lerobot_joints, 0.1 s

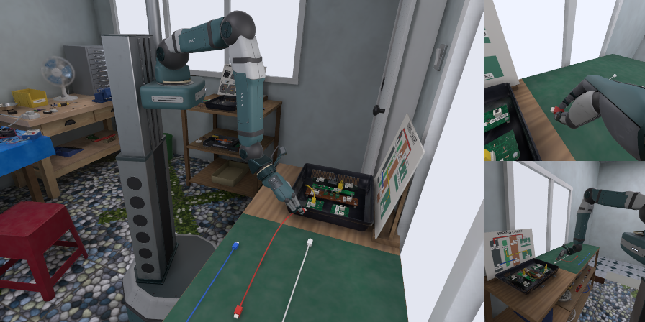R joints 40 70 106 -47 50, 522 -343 861, 59 10 -80, 21 -98 3, 0, tips 15 36 124, 16 58 125, 6 44 66. Torso joints 799. Base. Camera 376 -1080 1358, -4 91 -42, 100 6 2
{"j1.pos": 40.1, "j2.pos": 69.8, "j3.pos": 105.6, "j4.pos": -47.2, "j5.pos": 50.0, "grip.pos": 0, "thumb_x.pos": 14.6, "thumb_y.pos": 35.8, "thumb_z.pos": 123.8, "index_x.pos": 15.8, "index_y.pos": 58.3, "index_z.pos": 125.2, "middle_x.pos": 6.2, "middle_y.pos": 44.0, "middle_z.pos": 66.2, "t1.pos": 799.5, "forward.pos": 0.0, "left.pos": 0.0, "turn_left.pos": 0.0}

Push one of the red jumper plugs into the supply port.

{"j1.pos": 37.2, "j2.pos": 64.6, "j3.pos": 104.1, "j4.pos": -36.1, "j5.pos": 40.8, "grip.pos": 0, "thumb_x.pos": 15.9, "thumb_y.pos": 49.3, "thumb_z.pos": 119.1, "index_x.pos": 17.7, "index_y.pos": 44.8, "index_z.pos": 120.3, "middle_x.pos": 6.2, "middle_y.pos": 44.0, "middle_z.pos": 64.0, "t1.pos": 799.4, "forward.pos": -0.2, "left.pos": 0.0, "turn_left.pos": 0.0}
